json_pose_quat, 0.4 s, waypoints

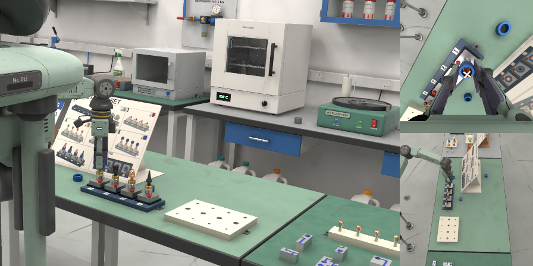R 728 73 100, 0 0 -100, 91 42 0, 30. Base. Camera -709 -738 584, 93 31 -22, 33 -94 7
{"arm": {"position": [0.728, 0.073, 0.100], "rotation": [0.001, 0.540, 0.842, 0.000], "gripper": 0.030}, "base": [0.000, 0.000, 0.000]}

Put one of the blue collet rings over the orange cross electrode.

{"arm": {"position": [0.728, 0.073, 0.091], "gripper": 0.021}}
